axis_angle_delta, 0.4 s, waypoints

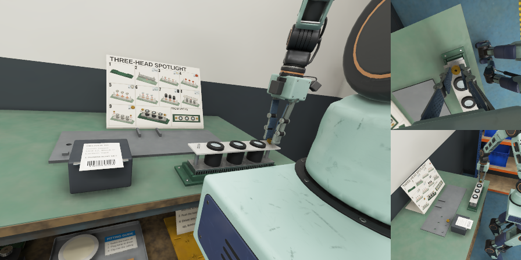R 359 -233 114, 0 0 -100, -100 9 0, 24. Base. Camera -36 254 291, 83 -45 -33, -42 -90 15

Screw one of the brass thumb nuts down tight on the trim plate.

position: 0.0 -0.1 0.1; rotation: 0.00 -0.01 -1.00 42.6; gripper: 1.2
base: 0.0 0.0 0.0
